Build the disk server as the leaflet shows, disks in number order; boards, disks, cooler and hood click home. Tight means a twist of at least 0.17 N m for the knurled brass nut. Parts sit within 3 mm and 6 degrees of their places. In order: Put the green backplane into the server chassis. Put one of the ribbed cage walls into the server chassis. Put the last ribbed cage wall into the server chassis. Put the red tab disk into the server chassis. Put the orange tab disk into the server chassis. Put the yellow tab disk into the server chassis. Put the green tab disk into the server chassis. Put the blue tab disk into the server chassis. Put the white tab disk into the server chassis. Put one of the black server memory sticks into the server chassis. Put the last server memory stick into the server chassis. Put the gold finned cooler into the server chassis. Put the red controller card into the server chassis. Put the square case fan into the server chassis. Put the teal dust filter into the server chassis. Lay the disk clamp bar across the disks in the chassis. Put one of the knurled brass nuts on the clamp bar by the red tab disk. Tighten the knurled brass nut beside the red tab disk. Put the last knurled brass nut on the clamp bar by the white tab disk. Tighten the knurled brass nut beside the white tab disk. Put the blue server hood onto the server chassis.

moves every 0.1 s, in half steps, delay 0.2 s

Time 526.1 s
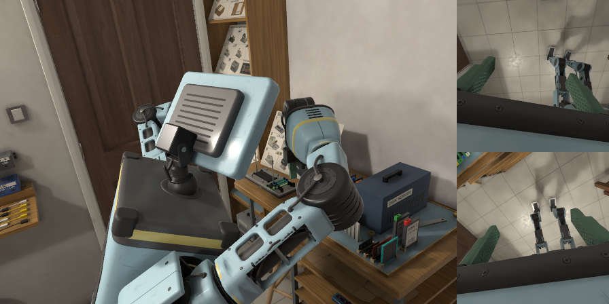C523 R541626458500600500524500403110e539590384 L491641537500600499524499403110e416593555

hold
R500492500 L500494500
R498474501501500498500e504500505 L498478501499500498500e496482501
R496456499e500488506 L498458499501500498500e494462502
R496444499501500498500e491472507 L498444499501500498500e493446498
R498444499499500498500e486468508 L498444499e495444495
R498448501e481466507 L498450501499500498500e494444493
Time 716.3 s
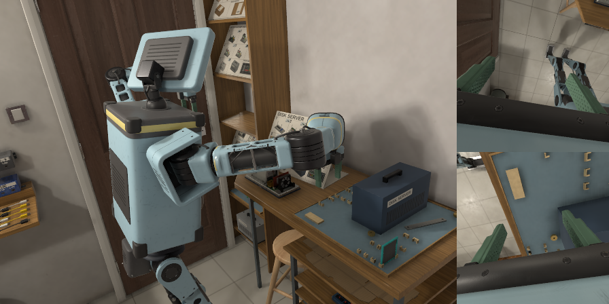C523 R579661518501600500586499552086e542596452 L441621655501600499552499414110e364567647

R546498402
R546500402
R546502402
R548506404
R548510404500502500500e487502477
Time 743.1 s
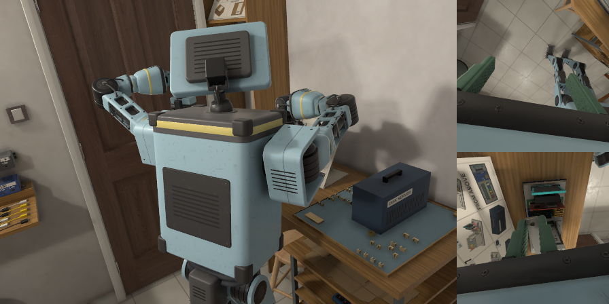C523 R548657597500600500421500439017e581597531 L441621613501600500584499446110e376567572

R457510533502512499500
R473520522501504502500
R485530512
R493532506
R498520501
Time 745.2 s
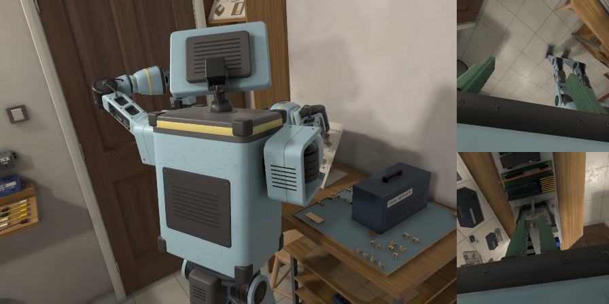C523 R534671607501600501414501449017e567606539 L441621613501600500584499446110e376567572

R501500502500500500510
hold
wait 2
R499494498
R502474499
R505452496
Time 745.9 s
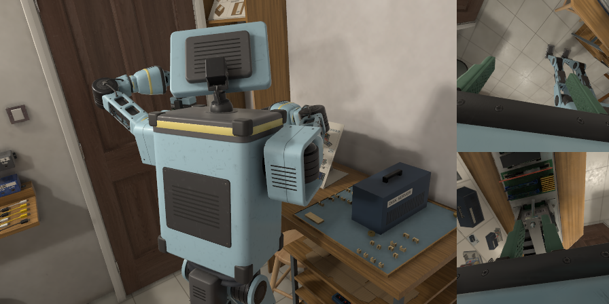C523 R534671607501600501414501448027e567606539 L441621613501600500584499446110e376567572

R526444482498496501500
R553450467498490499500
R574470453498486499500
R586488443498484499500e582478451
R590496442496482499500
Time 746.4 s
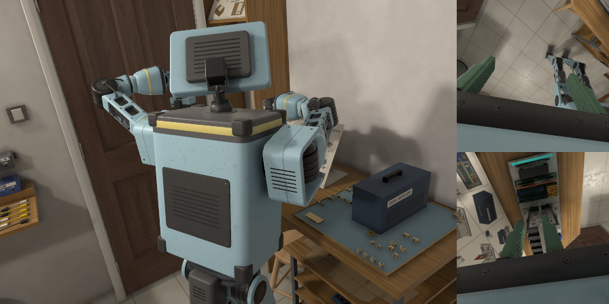C523 R544659601502600500418502443027e579598533 L441621613501600500584499446110e375567572

R590494442496482499503
R589498440496482499500
R592496442497482497503
R592494442497482497500
R590494442498484499500
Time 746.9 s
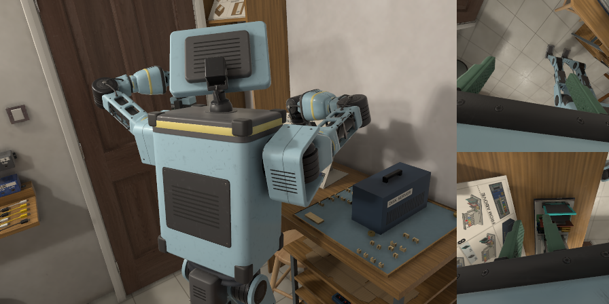C523 R567658587503600498427501431031e596596520 L441621613501600500584499446110e376567572

R590496442498484499500
R590496442497482497503
R590496442497482497500e539494431
R590496442498482499500e535494430
R590494444498484499500
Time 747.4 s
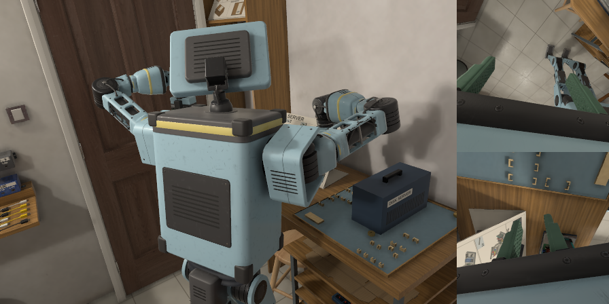C523 R594657569506600497441501419034e613595498 L441621613501600500584499446110e376567572

R590494444497484497500
R590496442497482497500
R590496442499482496500
R588494445499482496500
R587496445497480497500
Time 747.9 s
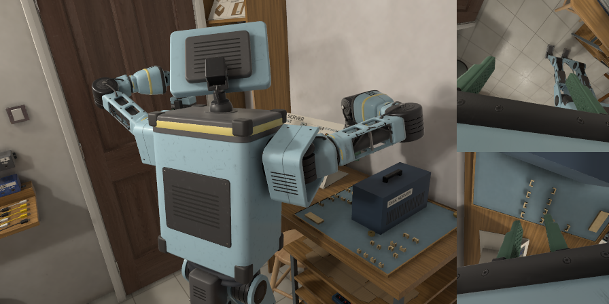C523 R619655553509600496456501410034e620596479 L441621613501600500584499446110e375567572

R588496445499482496500e508500446
R590498444499486498500e506502446
R590498444499486498500e504504453
R590500442497484497500
R590500444499482496500
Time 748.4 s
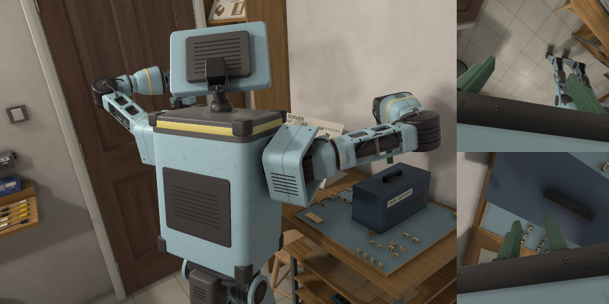C523 R644655538511599497471501404034e623597464 L441621613501600500584499446110e376567572

R590504442499482496500
R590508444499482496500
R590514444499482496500
R588520445499482496500
R585526446499484496500
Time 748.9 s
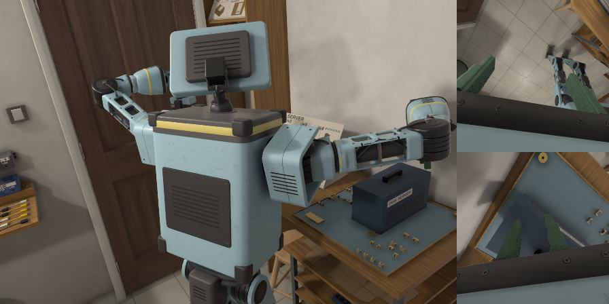C523 R669656522515599498487500401034e623600456 L441621613501600500584499446110e376567572

R572548453499486496500
R559570465501488498500
R541582476501492498500e502524514
R525584487499494498500
R512574492
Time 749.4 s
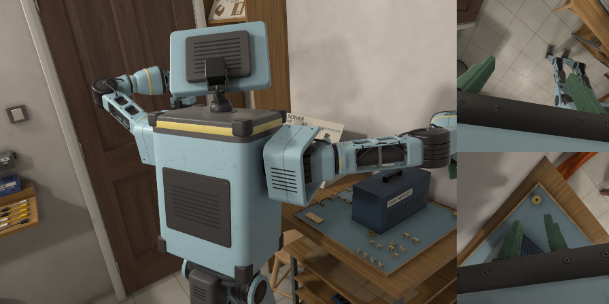C523 R687671510517599500499500400034e623606457 L441621613501600500584499446110e376567572

R505566496
R502554499
R500548500
R498530501
hold
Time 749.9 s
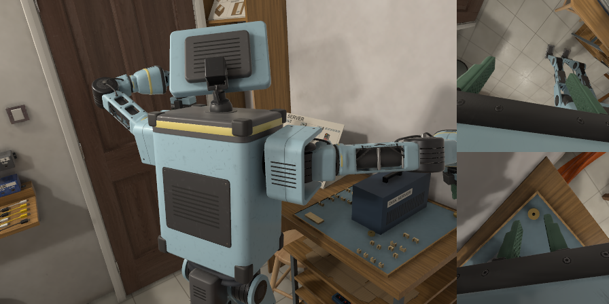C523 R689688509518598500501500400034e623613461 L441621613501600500584499446110e376567572

hold
hold
R502518499
R502536501
R502544501
R502540501501500498500
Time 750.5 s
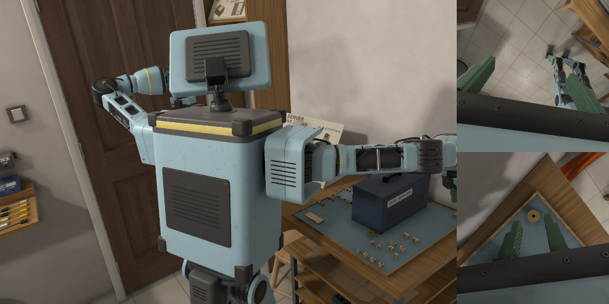C523 R689691509518598500501500400034e623614462 L441621613501600500584499446110e376567572

R499530498
R499518498
R500508500
hold
hold
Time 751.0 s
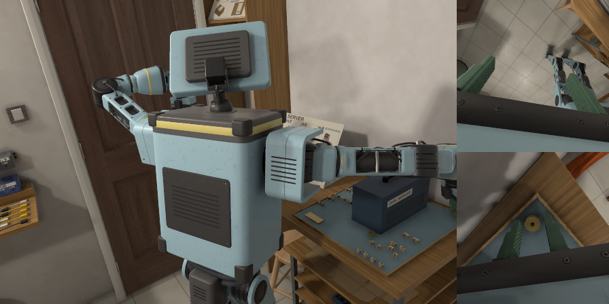C523 R689700509519598501501500400034e622619465 L441621613501600500584499446110e376567572

R500500500500500500466
hold
hold
hold
R500496500
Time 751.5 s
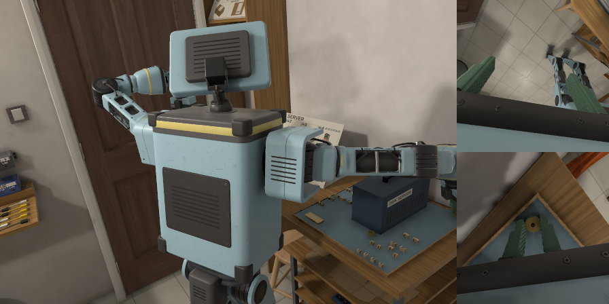C523 R689700509519598501501500400022e622619465 L441621613501600500584499446110e376567572

R500486500
R500474500
R500464500
R500460500
R500460500
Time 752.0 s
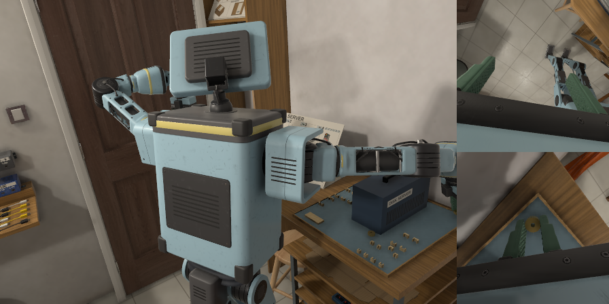C523 R689695509519598501501500400022e623616463 L441621613501600500584499446110e376567572

R500470500
R502484499
hold
hold
R500476500
